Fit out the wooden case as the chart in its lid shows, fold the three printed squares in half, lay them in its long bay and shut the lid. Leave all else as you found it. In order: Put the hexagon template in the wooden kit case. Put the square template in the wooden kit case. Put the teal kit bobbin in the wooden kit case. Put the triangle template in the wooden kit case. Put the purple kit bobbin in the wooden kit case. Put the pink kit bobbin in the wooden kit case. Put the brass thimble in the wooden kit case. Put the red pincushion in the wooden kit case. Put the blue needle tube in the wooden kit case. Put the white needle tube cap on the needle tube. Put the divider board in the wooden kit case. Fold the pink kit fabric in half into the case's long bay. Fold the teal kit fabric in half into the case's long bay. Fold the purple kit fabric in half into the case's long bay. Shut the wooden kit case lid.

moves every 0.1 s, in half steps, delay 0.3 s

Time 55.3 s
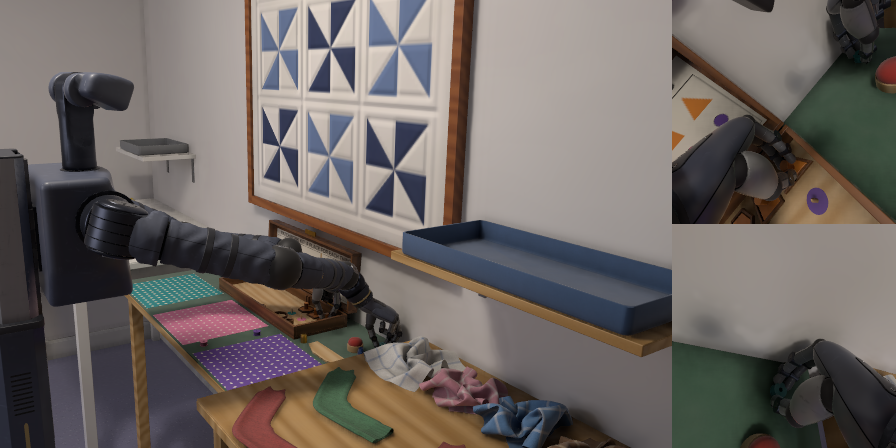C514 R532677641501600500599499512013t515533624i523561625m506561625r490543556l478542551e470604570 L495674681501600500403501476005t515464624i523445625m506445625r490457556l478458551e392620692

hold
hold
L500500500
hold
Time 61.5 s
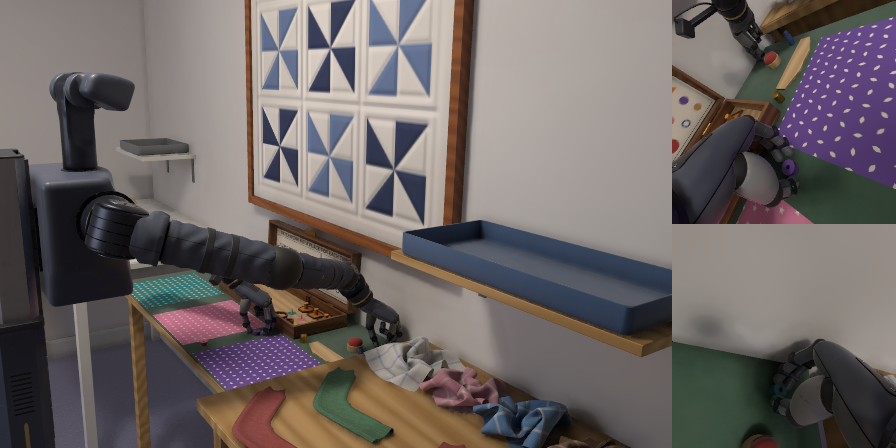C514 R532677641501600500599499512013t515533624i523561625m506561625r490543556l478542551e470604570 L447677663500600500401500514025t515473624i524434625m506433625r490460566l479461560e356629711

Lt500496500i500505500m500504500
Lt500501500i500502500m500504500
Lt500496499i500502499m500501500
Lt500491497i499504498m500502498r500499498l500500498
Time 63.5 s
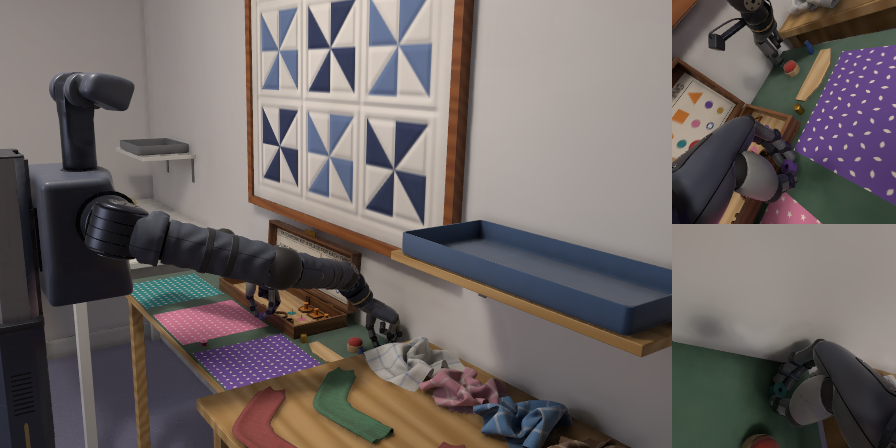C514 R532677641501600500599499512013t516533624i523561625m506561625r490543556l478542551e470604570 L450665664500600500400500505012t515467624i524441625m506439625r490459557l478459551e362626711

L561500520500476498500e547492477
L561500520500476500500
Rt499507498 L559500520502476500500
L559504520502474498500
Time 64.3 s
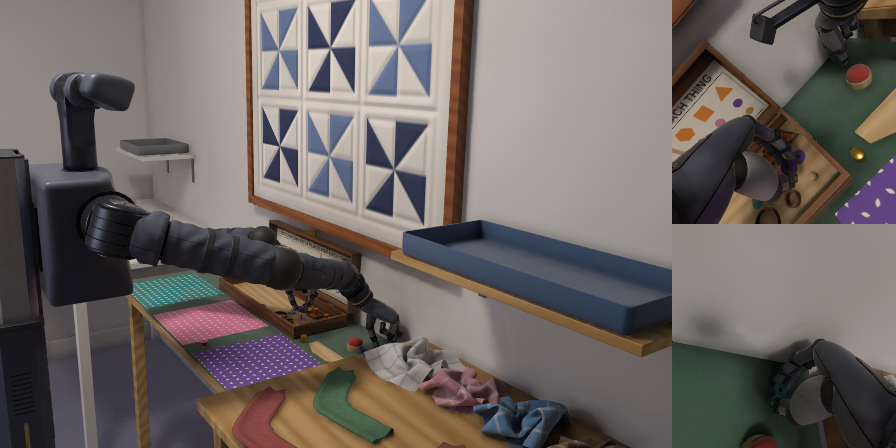C514 R532677641501600500599499512013t515533624i523561625m506561625r490543556l478542551e470604570 L478663673500600500406500466012t515467624i524441625m506439625r490458556l478458551e383624699

Rt501508498r500500499 L502518500
L498508500
hold
Rm500496498 L500500500
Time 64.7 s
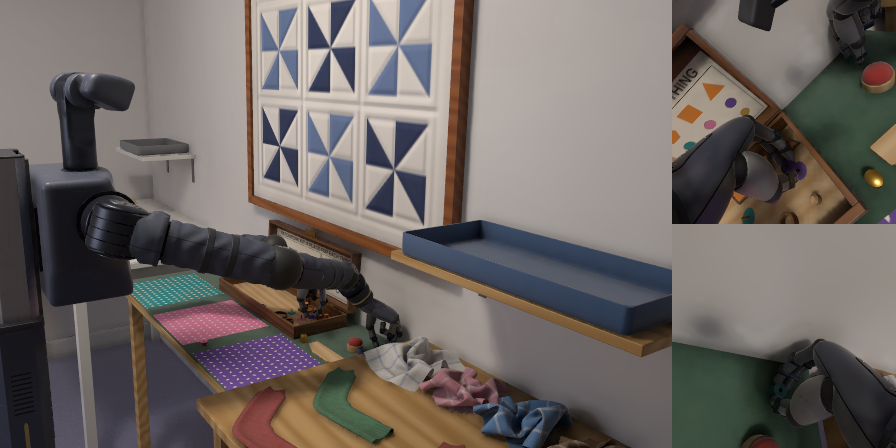C514 R532677641501600500599499512013t514533624i523561625m506561625r490543556l478542551e470604570 L484670675500600499407500463012t515467624i524441625m506439625r490458556l478458551e386625695

Rt501509497
Ri500495498 L500502500
L500506500
L500508500
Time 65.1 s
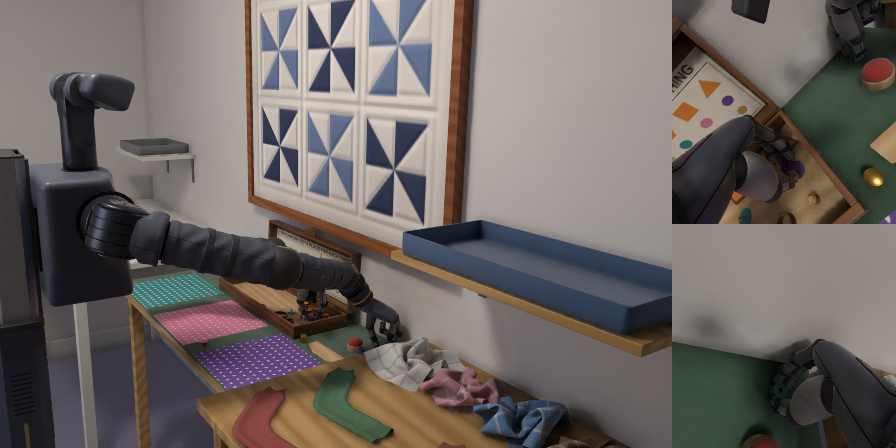C514 R532677641501600500599499512013t514533624i523561625m506561625r490543556l478542551e470604570 L484671675500600500407500463012t515467624i524441625m506439625r490458556l478458551e385626695

Rt502510498 L500508500
L500508500
L500508500
Rm500495498 L500508500
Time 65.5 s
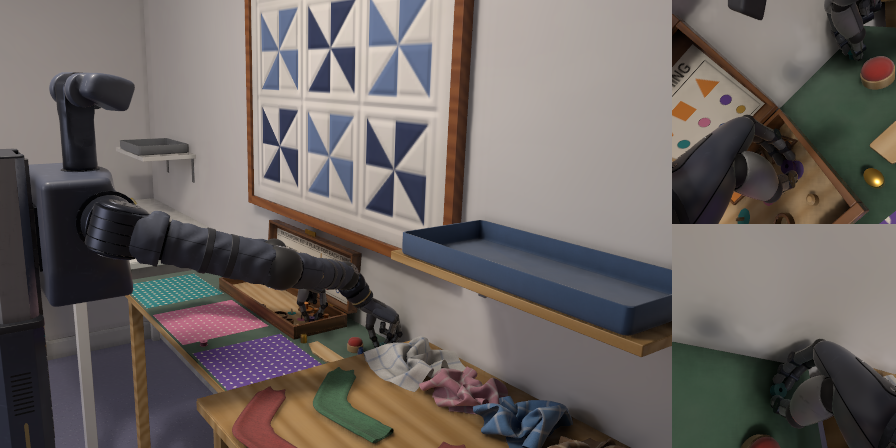C514 R532677641501600500599499512013t514533624i524560625m506561625r490543556l478542551e470604570 L484672675500600500407500463012t515467624i524441625m506439625r490458556l478458551e385626694

L500508500
L500506500
hold
hold
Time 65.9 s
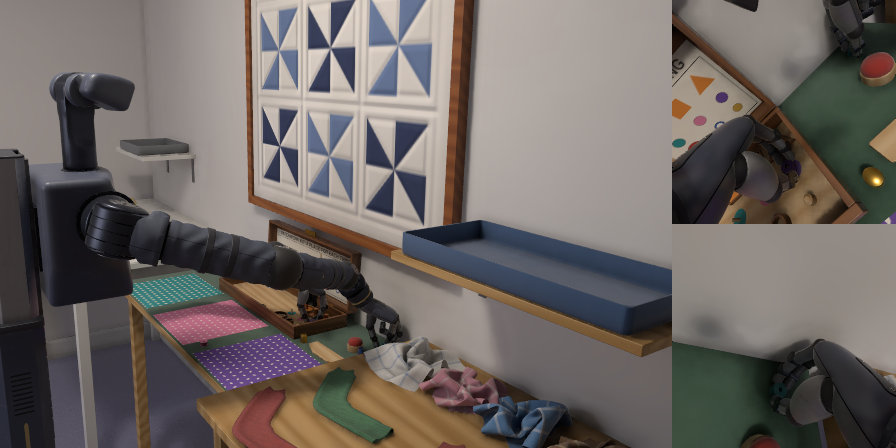C514 R532677641501600500599499512013t515533624i524560625m506561625r490543556l478542551e470604570 L484674675500600500407500463012t515467624i524441625m506439625r490458556l478458551e385627694

hold
Lt501495499i499503499m500503499
Lt501500500i500501500m500501500
Lt500501500i500498500m500498500
Lt500502500i500497500m500497500
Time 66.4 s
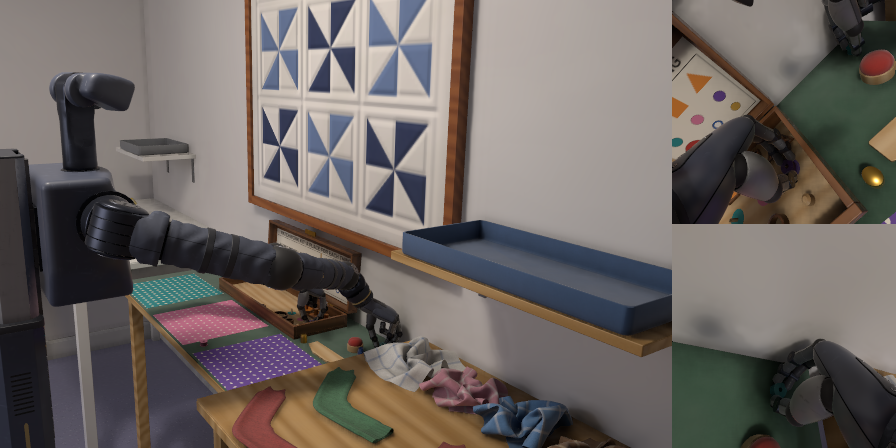C514 R532677641501600500599499512013t515533624i524560625m506561625r490543556l478542551e470604570 L484675675500600500407500463012t515467624i524441625m506439625r490458556l478458551e385627693

Lt500503500i500496500m500496500
hold
Li500497500m500499500r500500503l500501501
Lr500501504l500501503
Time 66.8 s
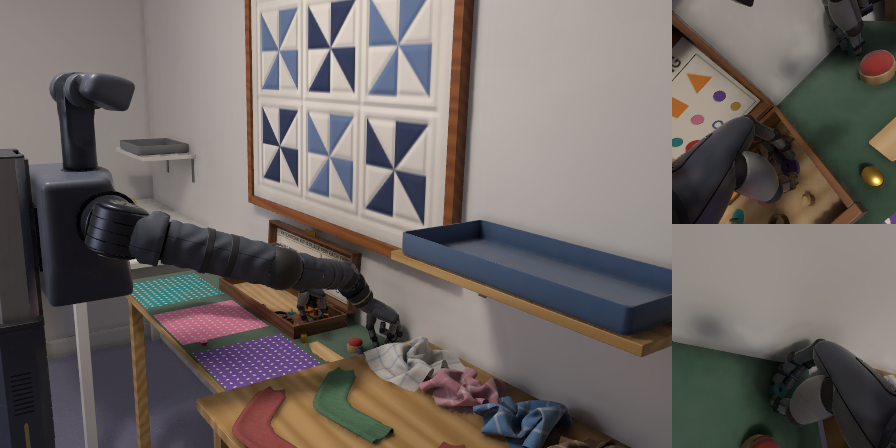C514 R532677641501600500599499512013t515533624i524560625m506561625r490543556l478542551e470604570 L484675675500600500407500463016t516469624i524439625m506437625r490458556l478458551e385627693

Li500498500r500501503l500501503
Lt499501500r500501506l501502504
L500492500r500501505l501502503
L498478500r500501505l501501503
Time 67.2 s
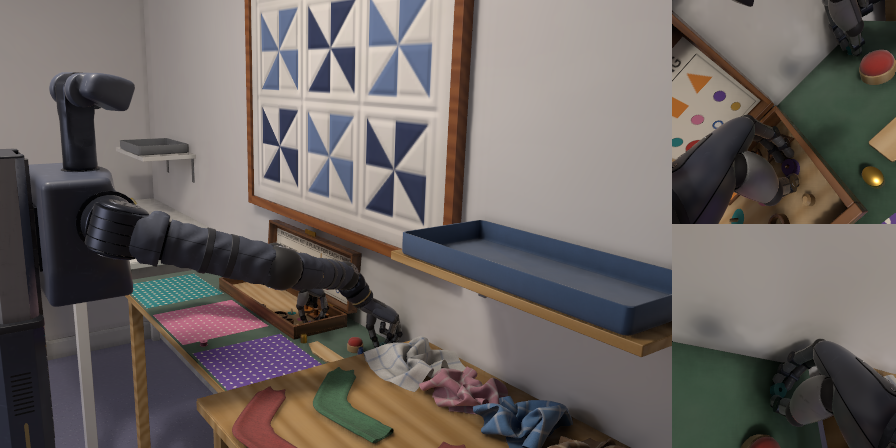C514 R532677641501600500599499512013t515533624i524560625m506561625r490543556l478542551e470604570 L484675675500600500407500463021t516471625i524436625m506434625r490458558l478459552e385627693

L493462497t500506500i499494500m500494500r500500502
L483452493l500500502e496484520
L470452488500502500500
Rt502511497i498495499 L456462483500506500500i500499500
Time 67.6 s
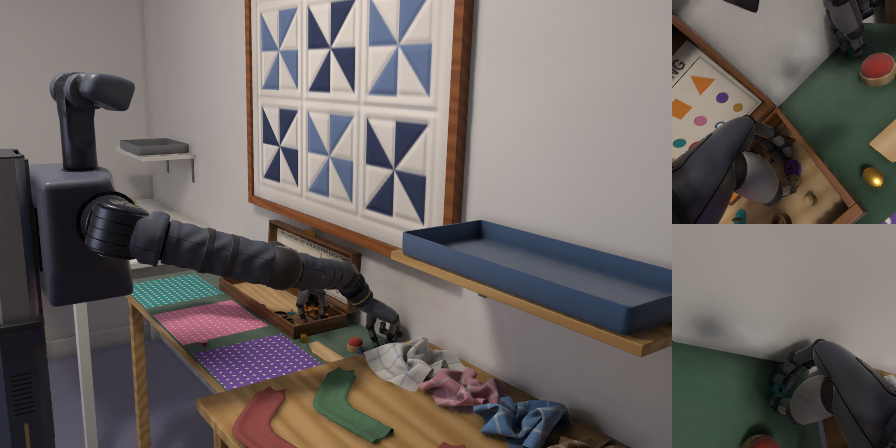C514 R532677641501600500599499512013t515533624i524560625m506561625r490543556l478542551e470604570 L484673675500600500407500463023t515472625i524434626m506434625r490460565l479461557e385627694

L449474478500514502500l500500501
L445488477500522502500
L441498476500526500500
L442500474500526500500
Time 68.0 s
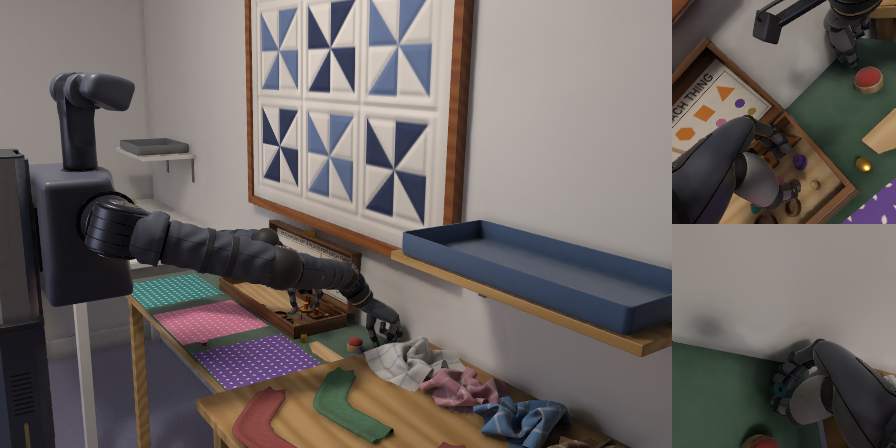C514 R532677641501600500599499512013t515533624i524561625m506561625r490543556l478542551e470604570 L478663672501600500406501465034t515477624i523428626m506428625r490459566l479461559e382625699

L442500474500526502500
L441500476500526502500e460496527
L441502476500526502500e458494527
L442500474500526500500e459496523
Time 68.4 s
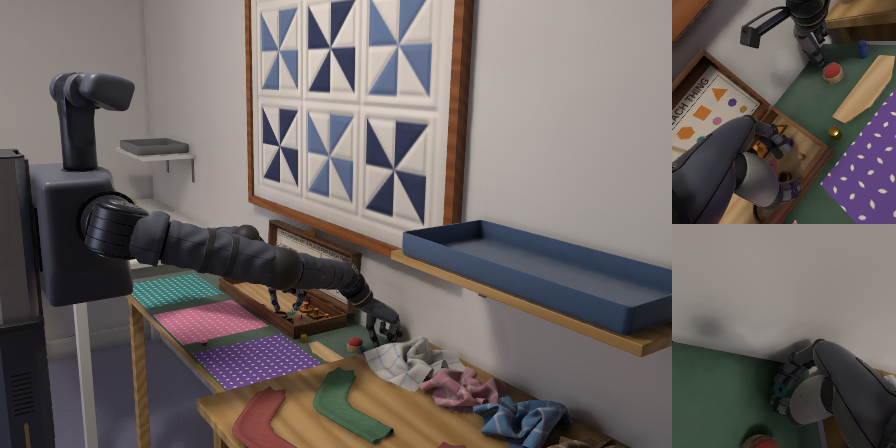C514 R532677641501600500599499512013t515533624i523561625m506561625r490543556l478542551e470604570 L466662667501600500402501482034t515478624i523429626m506428625r490459566l478461559e373626705

L442500474500524500500
L441500476498524502500
L443500477498526502500
L443500477500526500500
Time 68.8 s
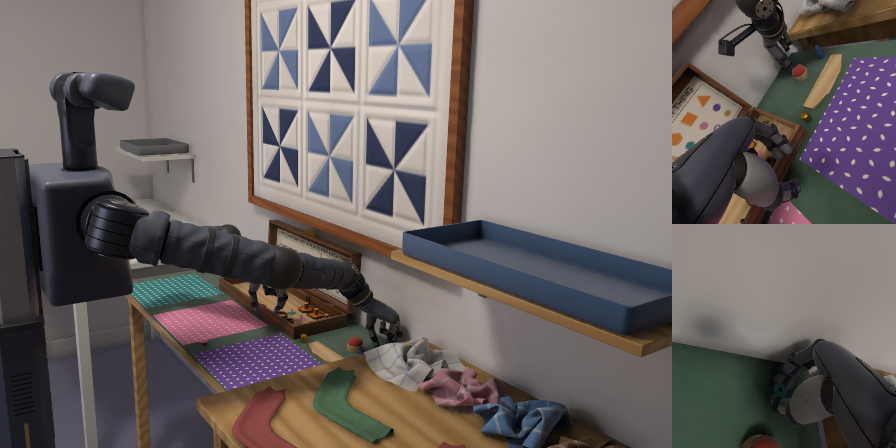C514 R532677641501600500599499512013t516533624i523561625m506561625r490543556l478542551e470604570 L453662662501600501400501502034t515478624i523429626m506428625r490459566l478461560e364626710

L441500476500526500500
L442500474500526502500
L442502474500526502500
L441502476500526500500
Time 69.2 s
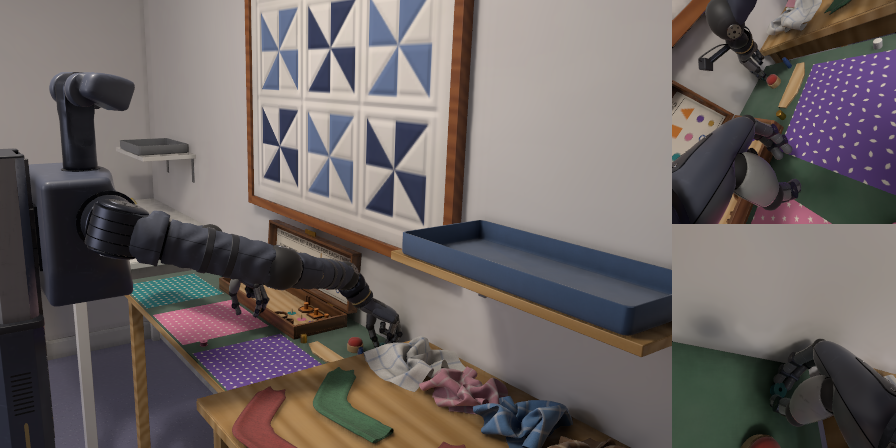C514 R532677641501600500599499512013t516533624i523561625m506561625r490543556l478542551e470604570 L441662657500600500402500519034t515478624i523429626m506428625r490459566l478461560e355625714

Rt500510497m500496499 L443508477500522500500
L448520476500514502500
L454530477498508502500
L463536481
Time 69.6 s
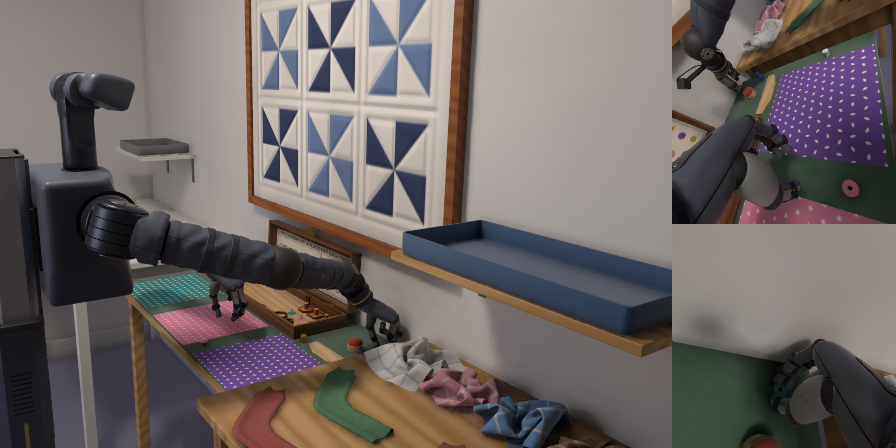C514 R532677641501600500599499512013t516533624i523561625m506561625r490543556l478542551e470604570 L427662651501600500408500540034t515478624i523429626m506428625r490459566l478461560e348623717

L470532484500502500500
L480524490
L489514494
hold
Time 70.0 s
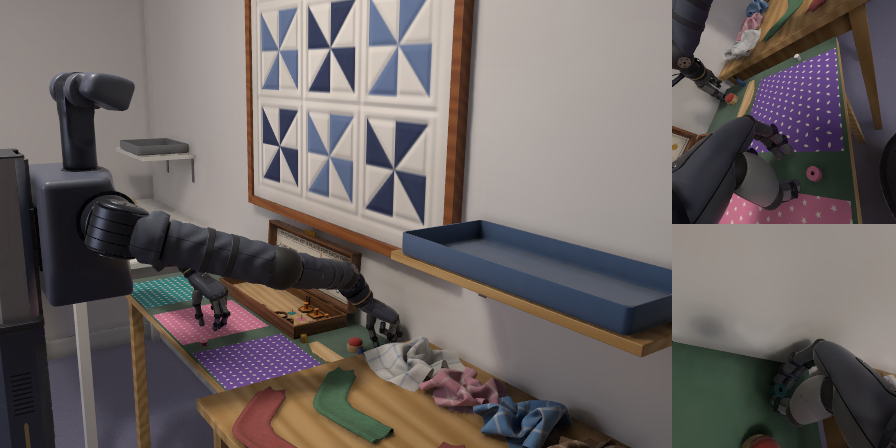C514 R532677641501600500599499512013t514533624i523561625m506561625r490543556l478542551e470604570 L416668646500600499412500547034t515478624i523429626m506428625r490459566l478461560e340625717

hold
L500500500
hold
L500504500t500497500i500501500
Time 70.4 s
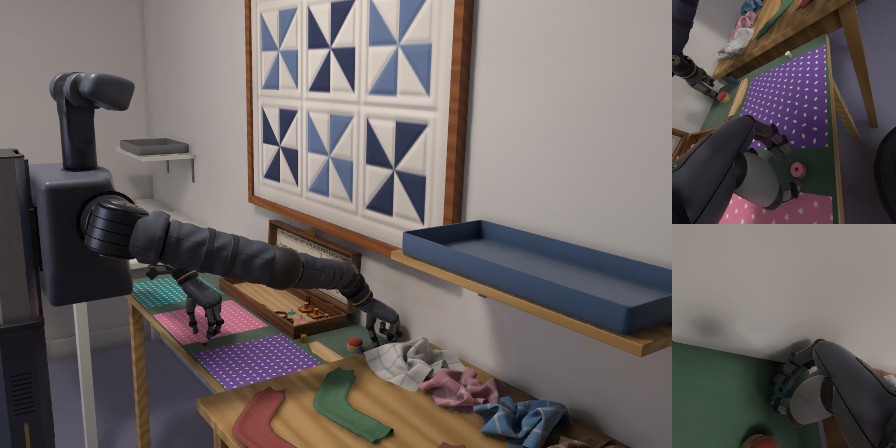C514 R532677641501600500599499512013t514533624i523561625m506561625r490543556l478542551e470604570 L413671645500600500412500547034t515478624i523429626m506428625r490459566l478461560e338627716

L500508500t501493499i500504500m500502500r500500499l501499499
L500512498t500498500i500501500m500501500r500500501l501500500e502498500
L500516498t500495499i500503499m500503500r500500499l500500499
L500518500t499503500i500499500m500501500r500500501l500500501
L500518500i500499500
Rt502510497m500495498 L500514500
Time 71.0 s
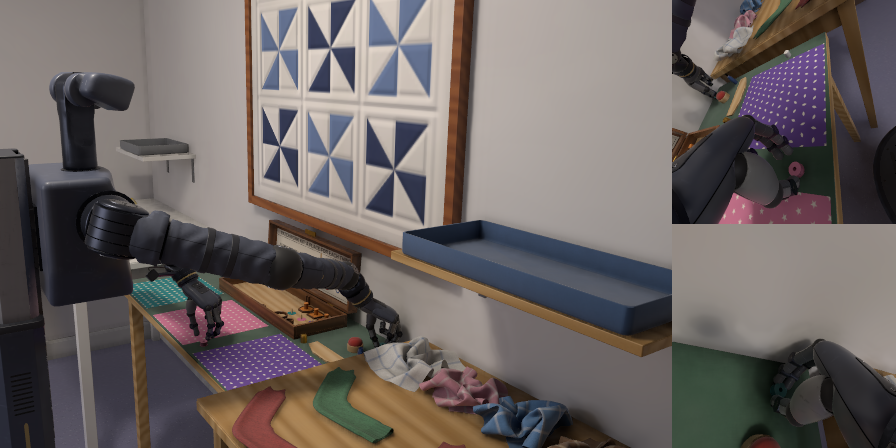C514 R532677641501600500599499512013t514533624i523561625m506561625r490543556l478542551e470604570 L413673645500600500412500547028t516473624i523431626m506430625r490459565l479461559e338627716

L500510500
L500506500
hold
hold
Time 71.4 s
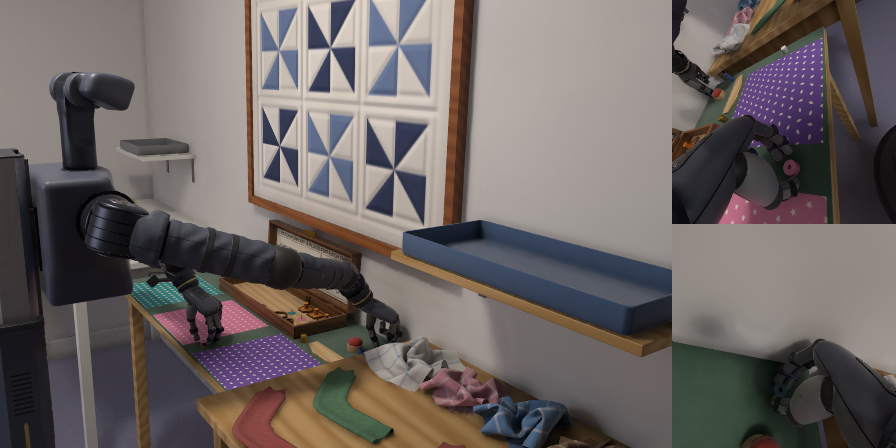C514 R532677641501600500599499512013t515533624i523561625m506561625r490543556l478542551e470604570 L414677645500600500412500547030t515476624i524430625m506431625r490459566l479461560e337628715

hold
Lt500496500i500505500m500504500
hold
Lt500496500i500505500m500504500
Lt500497500i500505500m500504500
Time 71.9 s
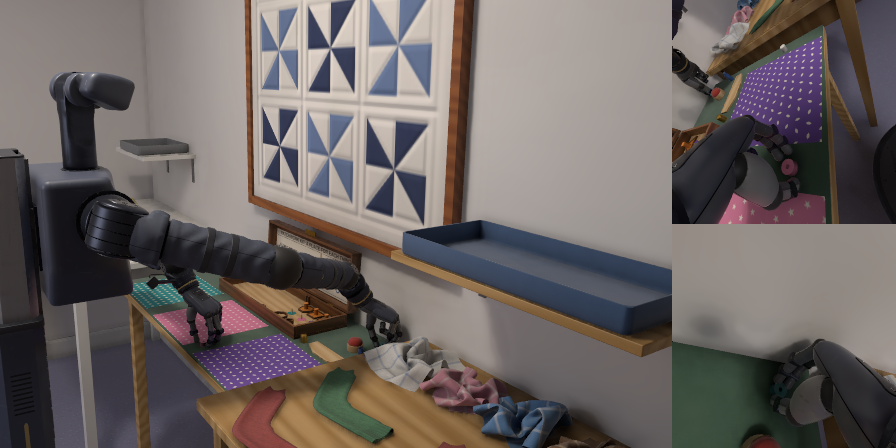C514 R532677641501600500599499512013t515533624i523561625m506561625r490543556l478542551e470604570 L414677645500600500412500547030t515476624i524431625m506431625r490459566l479461560e337628715

Lt500497500i500505500m500504500
Lt500497500i500505500m500504500
Lt500497500i500505500m500504500
Lt500501500i500501500m500504500
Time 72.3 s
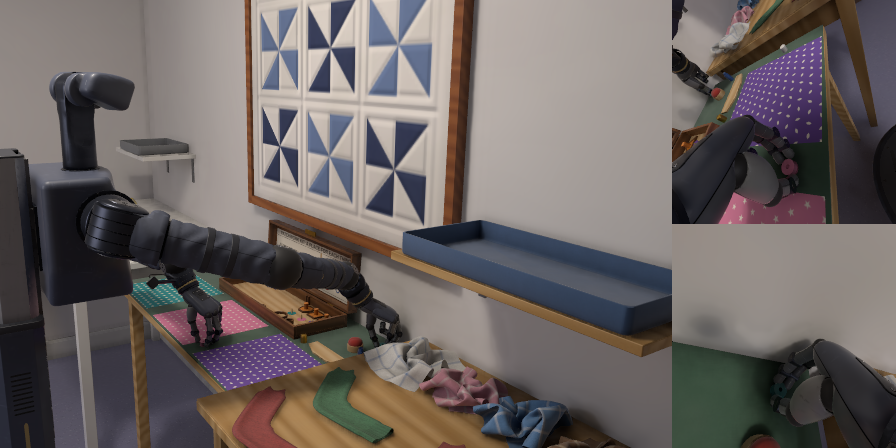C514 R532677641501600500599499512013t515533624i523561625m506561625r490543556l478542551e470604570 L414677645500600500412500547020t515471624i524437625m506436625r490459566l479461560e337628715

Li500500499m500504500
Lt500499500i500501499m501500500
Lt501493499i499504499m500500499r500500499l500500499
Lt501489498i499506499m500502499r500500497l500500497
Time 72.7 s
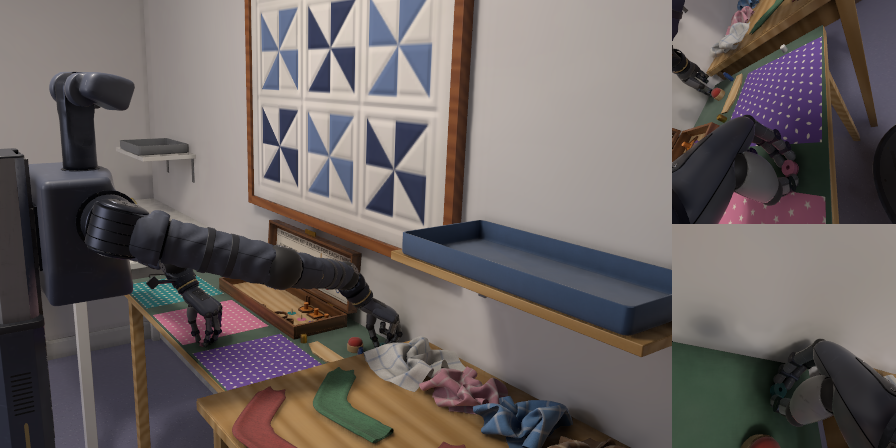C514 R532677641501600500599499512013t515533624i523561625m506561625r490543556l478542551e470604570 L414677645500600500412500547016t515471624i524440626m506441625r490459566l479461560e337628715

Lt501492498i499505499l501500497
Lt501492498i499506499m500503499r500500497
Lr500500497l501499497
Li499506498r500500497
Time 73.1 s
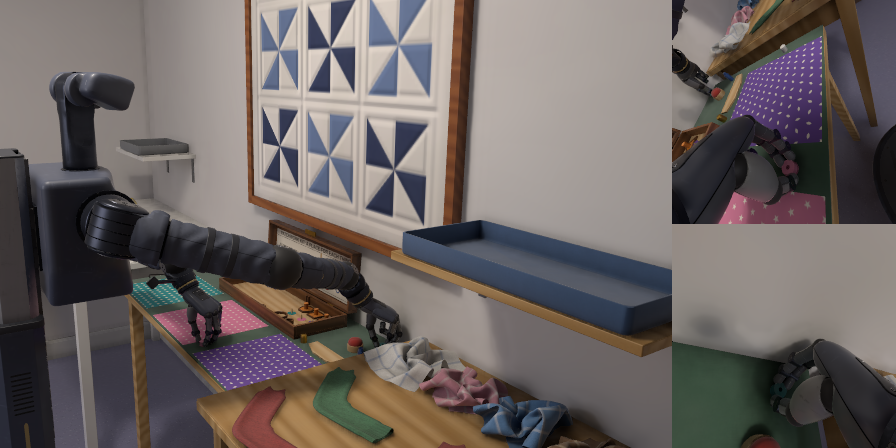C514 R532677641501600500599499512013t515533624i523561625m506561625r490543556l478542551e470604570 L414677645500600500412500547014t515469624i524441625m506441625r490459565l479461559e337628715

Lr500500497l500500498
L502492502500498500500t501491498r500500497l500500498
L506474503l500500498
L511454506500496500500r500499497l500499498
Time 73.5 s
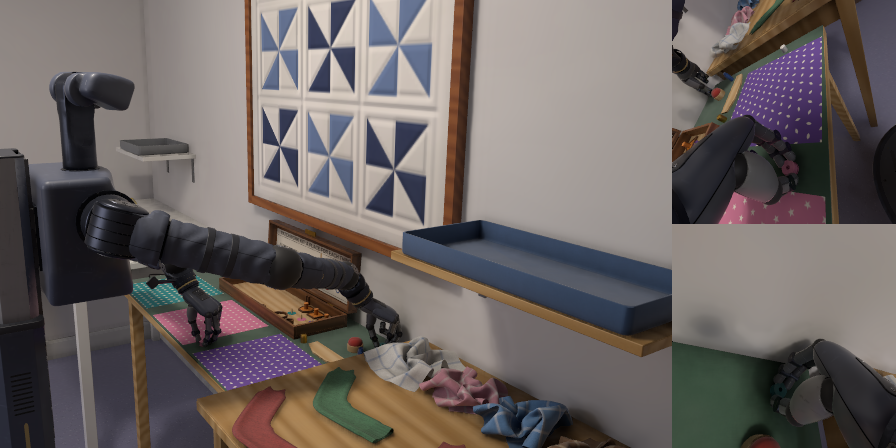C514 R532677641501600500599499512013t515533624i523561625m506561625r490543556l478542551e470604570 L414677645500600500412500547013t515469624i524441626m506441625r490460561l479460555e337628715

L518440512500492500500
L533442521500490500500
L547460531500486500500r499499499l500499499
L556478537500482500500
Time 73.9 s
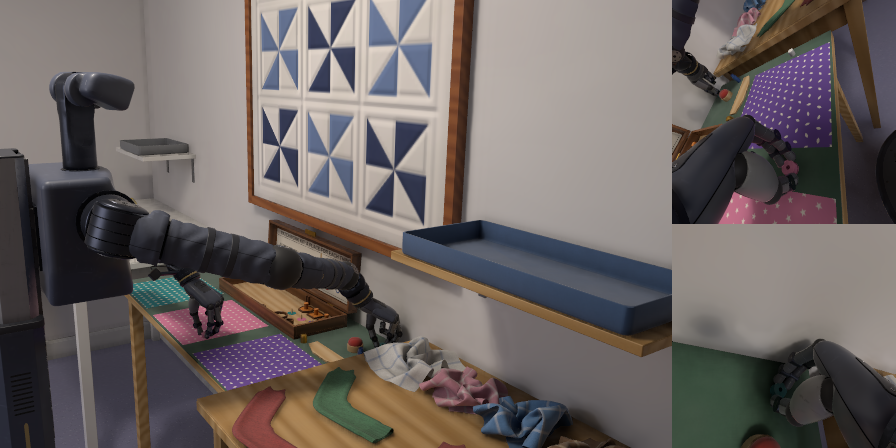C514 R532677641501600500599499512013t515533624i523561625m506561625r490543556l478542551e470604570 L415670646500600500410500545013t515469624i524441626m506441625r490459557l479460552e339626716

L561490540500482500500
L563498543500482500500
L565500545500482500500
L563500545502482500500
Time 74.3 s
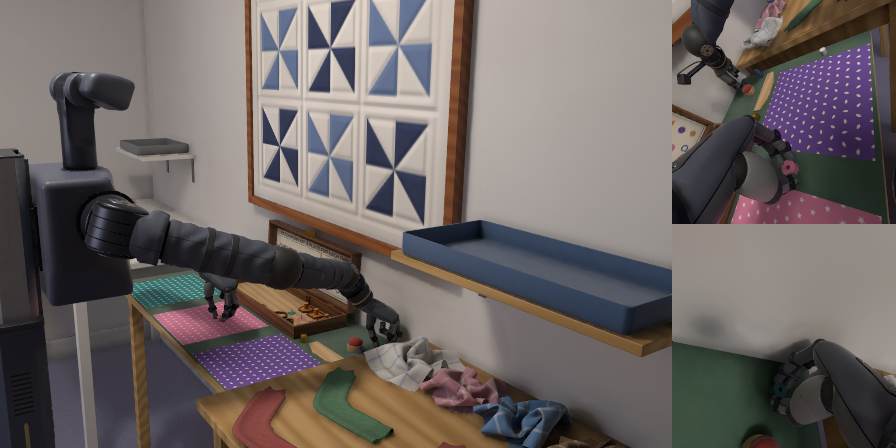C514 R532677641501600500599499512013t515533624i523561625m506561625r490543556l478542551e470604570 L426662653500600500406500534013t515469624i524441626m506441625r490458556l478459551e345624717

L563500543502482500500e535494497
L563500543500482498500t501490497i499507498m500503499r500499499
L563500543500482498500
L563500543500482500500t502489497
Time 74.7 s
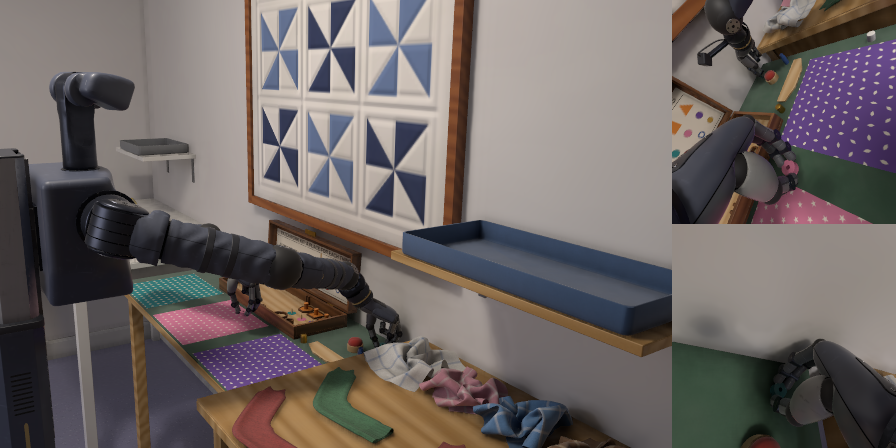C514 R532677641501600500599499512013t515533624i523561625m506561625r490543556l478542551e470604570 L440662662499600500402499521013t515469624i524441626m506441625r490458556l478458551e352624716

L563498543500482500500m499504498
L563498543500482498500
L563500543502482498500i498508497
L563500543502480498500
